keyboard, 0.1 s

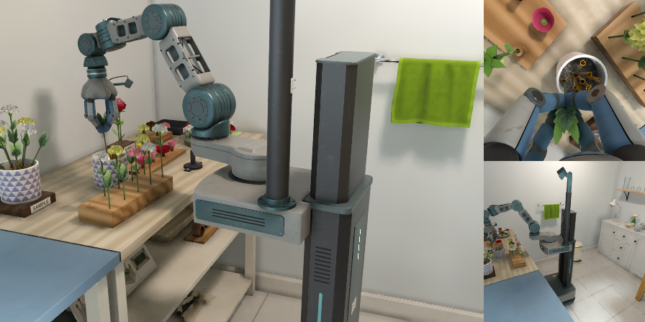R -441 407 1585, 5 100 -7, -35 -5 -93, 0, tips 0 -6 155, 9 0 153, 0 10 156, -8 0 153. Base. Camera 1385, 0 31 95, 100 -1 0

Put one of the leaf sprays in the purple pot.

> a1 f1 w4
